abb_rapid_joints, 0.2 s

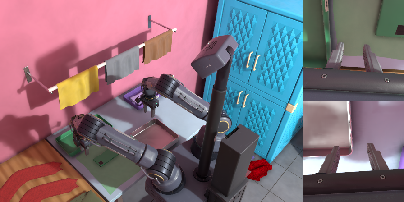R joints -53 67 -68 97 -131 -57 62, 484 -128 112, 0 0 -100, 100 2 0, 50. L joints 23 51 19 82 -44 53 -72, 544 301 55, 0 0 -100, -100 -2 0, 36. Torso joints 510. Base. Camera -489 806 1351, 55 -53 -65, -69 -72 2
T_ROB_R: MoveAbsJ [-52.7,67.4,-68.2,97.5,-130.7,-56.5,62.0], vmax, fine, tool0;
T_ROB_R: g_MoveTo 50.3;
T_ROB_L: MoveAbsJ [23.4,51.0,18.6,81.6,-44.1,53.3,-72.3], vmax, fine, tool0;
T_ROB_L: g_MoveTo 35.5;
Set_torso [510.4];
Set_base [0.0,0.0,0.0];

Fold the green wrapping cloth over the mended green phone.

T_ROB_L: MoveAbsJ [21.9,51.2,18.4,82.3,-44.2,53.0,-70.6], vmax, fine, tool0;
Set_base [0.0,11.8,0.0];
